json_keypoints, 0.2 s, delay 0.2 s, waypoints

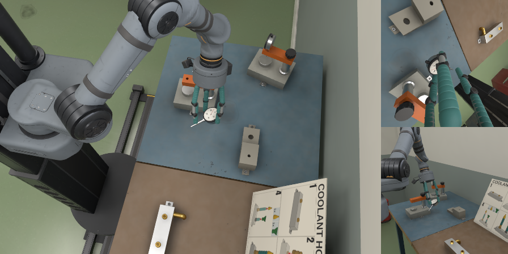R 477 159 127, 1 -39 -92, 23 -89 38, 66. Base. Camera 561 -326 1074, -12 41 -90, 98 20 -4
{"arm": {"points": [475.9, 206.3, 237.0, 466.9, 197.5, 110.2, 487.0, 120.8, 143.2]}, "base": [0.0, 0.0, 0.000]}

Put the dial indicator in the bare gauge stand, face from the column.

{"arm": {"points": [401.6, 234.0, 277.3, 451.9, 226.3, 162.7, 446.3, 158.0, 188.1]}, "base": [0.1, 0.8, 0.000]}
